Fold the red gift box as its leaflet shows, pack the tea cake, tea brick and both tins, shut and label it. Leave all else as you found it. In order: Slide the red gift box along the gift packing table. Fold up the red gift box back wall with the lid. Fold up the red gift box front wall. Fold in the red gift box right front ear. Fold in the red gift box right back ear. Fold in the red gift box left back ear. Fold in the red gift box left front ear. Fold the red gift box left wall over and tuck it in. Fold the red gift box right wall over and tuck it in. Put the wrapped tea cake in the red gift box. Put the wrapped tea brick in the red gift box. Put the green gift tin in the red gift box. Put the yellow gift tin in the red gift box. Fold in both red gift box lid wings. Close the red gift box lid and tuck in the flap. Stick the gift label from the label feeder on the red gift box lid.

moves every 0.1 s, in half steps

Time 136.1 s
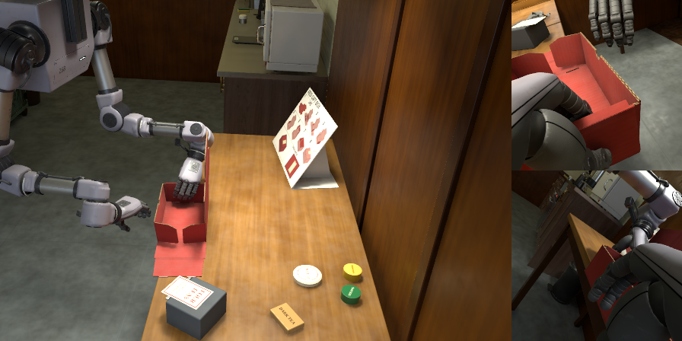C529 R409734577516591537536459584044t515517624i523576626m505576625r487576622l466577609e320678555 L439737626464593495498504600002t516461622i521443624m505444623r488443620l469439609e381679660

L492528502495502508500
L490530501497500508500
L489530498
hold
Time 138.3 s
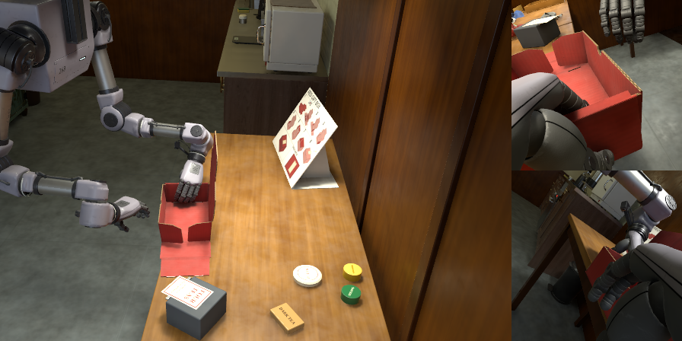C529 R408734577516591537536459584044t515517624i523576626m505576625r487576622l466577609e319678554 L439740626464593490492507599005t518463623i521443625m505443625r488442621l469437610e380680662

L486524500
L486524500t498494498m500501499l500502500
hold
L486524500i500503499l500502500
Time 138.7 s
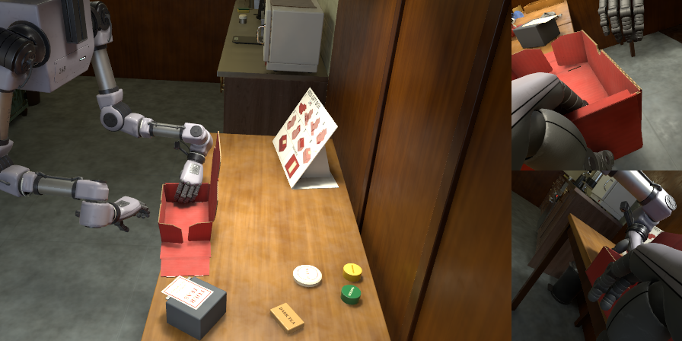C529 R408734577516591537536459584044t515517624i523576626m505576625r487576622l466577609e319678554 L440740626465593490492507599005t517463623i521443625m505443624r488442621l469439610e380680662

hold
Ll500502500
hold
L485524502l500502500
L485526502
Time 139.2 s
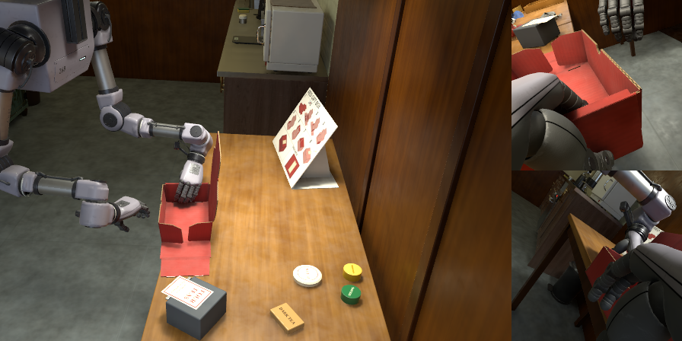C529 R408734577516591537536459584044t515517624i523576626m505576625r487576622l466577609e319678554 L440740626465593490492507599005t517463623i521443625m505443624r488442621l470442610e380680662

L485528502l500502500
L483528501
L483528501l500502500
hold
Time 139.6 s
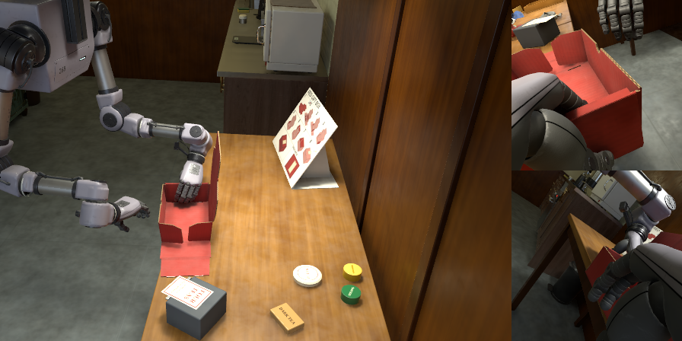C529 R408734577516591537536459584044t515517624i523576626m505576625r487576622l466577609e319678554 L440740626466594490492507599006t517463623i521443625m505443624r488442621l470444610e379680662

hold
hold
L481520500499492516500t499497499i500501499
L479512499499484516500t500499500i500500501m500500501
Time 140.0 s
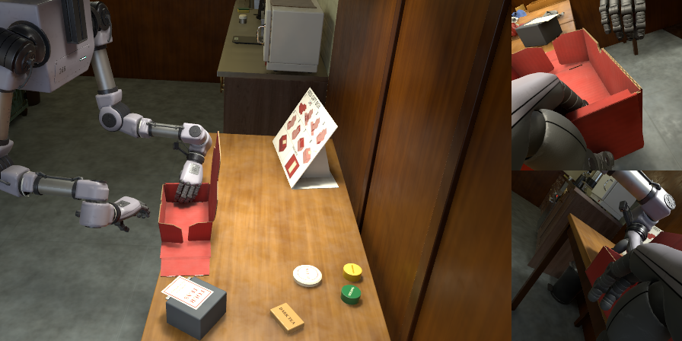C529 R408734577516591537536459584044t515517624i523576626m505576625r487576622l466577609e319678554 L440740626466593490489507599007t516465623i521443624m505443624r488442621l470444610e379680662

L479504499499486513500t501500500i500499500m500499500r500499500l500499500
L481498500499494509500t501500500
L487490501501498503500i500498499m500498499r500498500l500498500
L493484500498498499500t500501500m500498500r500498500
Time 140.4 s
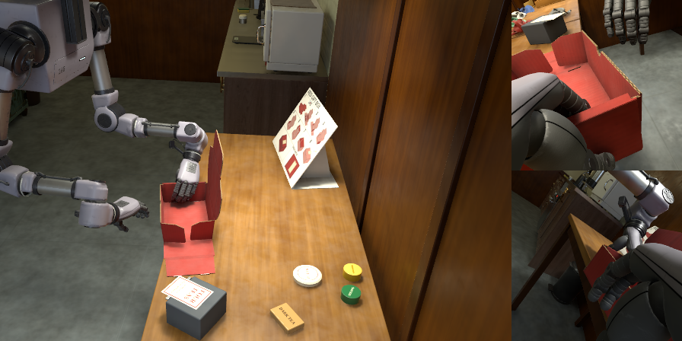C529 R408734577516591537536459584044t515517624i523576626m505576625r487576622l466577609e319678554 L437739626465593489484506599009t517466624i522441625m505441624r488441621l470443610e375681662

L497488501498498499500t500505499i501495500m500495500r499494500l499495500
L499496502500500500500t499508500i501492501m500492501r499492500l499494500
Lm500493501l498490500
Lt498505501i500495501l499493500
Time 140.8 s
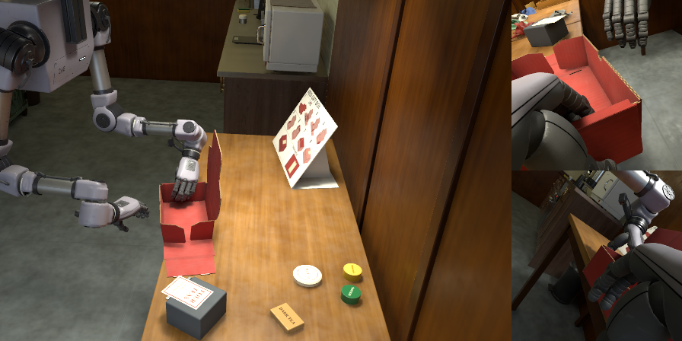C529 R408734577516591537536459584044t515517624i523576626m505576625r487576622l466577609e319678554 L436737626466593488484507598023t516472624i522434625m505434625r487433621l468436610e374681662

Lt499499501i500502500m500501501r500501501l501505499
R493502500 Lt499495501i500505500m500504501r500504501l501507499
R487502501 Li499506500m500505500
R483502501 L501502498t500494500i500505500m500506500r501506500l501504500
